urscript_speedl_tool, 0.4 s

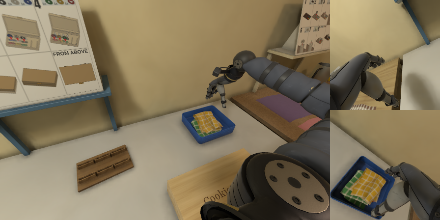R 242 385 565, 7 99 -16, -38 17 91, 96, tips 15 -12 123, 21 103 125, 4 106 126, -12 107 122, -27 100 104. L -625 408 28, -31 88 35, 58 47 -66, 96, tips 15 12 123, 21 -106 124, 4 -106 125, -13 -107 121, -28 -104 102. Base. Head -42 38. Camera 570, 0 62 79, 100 0 0

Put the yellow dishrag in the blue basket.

speedl(in_tool([0.018, -0.058, -0.033, -0.14, 0.00, 0.00]), a=5) # right
rq_move(0) # right
set_thumb([0.000, 0.000, 0.000]) # right
set_index([0.000, 0.000, 0.000]) # right
set_middle([0.000, 0.000, 0.000]) # right
set_ring([0.000, 0.000, 0.000]) # right
set_little([0.000, 0.000, 0.000]) # right
speedl(in_tool([0.000, 0.000, 0.000, 0.00, 0.00, 0.00]), a=5) # left
rq_move(0) # left
set_thumb([0.000, 0.000, 0.000]) # left
set_index([0.000, 0.000, 0.000]) # left
set_middle([0.000, 0.000, 0.000]) # left
set_ring([0.000, 0.000, 0.000]) # left
set_little([0.000, 0.000, 0.000]) # left
set_base([0.000, 0.000, 0.000])
set_head([0.00, 0.00])
